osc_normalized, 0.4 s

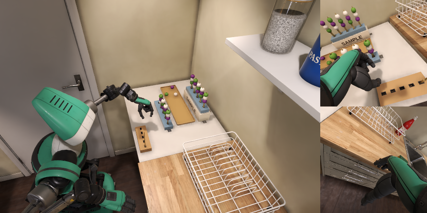R 401 -356 93, 0 0 -100, 100 0 0, 96, tips 15 -12 123, 21 106 124, 4 106 125, -13 107 122, -28 104 102. L 539 164 108, 9 -32 -94, -97 -26 -1, 21, tips 15 -22 125, 15 -72 125, 6 -43 74, -10 -40 66, -22 -39 59. Base. Camera 541 -723 988, 7 74 -67, 100 -9 0

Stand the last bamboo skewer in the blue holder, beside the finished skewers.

[0.000, 0.000, 0.000, 0.000, 0.000, 0.000, -1.00, 0.000, 0.000, 0.000, 0.000, 0.000, 0.000, 0.000, 0.000, 0.000, 0.000, 0.000, 0.000, 0.000, 0.000, 0.000, -0.116, -0.524, -0.179, -0.003, -0.004, -0.111, 0.56, 0.000, 0.000, 0.000, 0.000, 0.000, 0.000, 0.000, 0.000, 0.000, 0.000, 0.000, 0.000, 0.000, 0.000, 0.000, 0.000, 0.000, 0.000]
